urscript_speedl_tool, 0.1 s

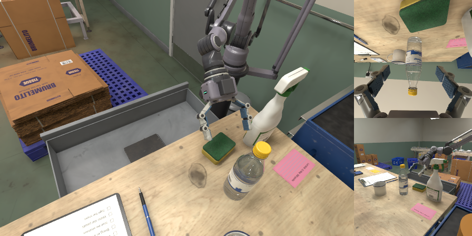R 157 391 300, 25 63 -73, 94 2 34, 106. Camera 1430, 4 74 67, 100 -6 0

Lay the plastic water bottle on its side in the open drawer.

speedl(in_tool([0.000, 0.000, 0.000, 0.00, 0.00, 0.00]), a=5)
rq_move(0)
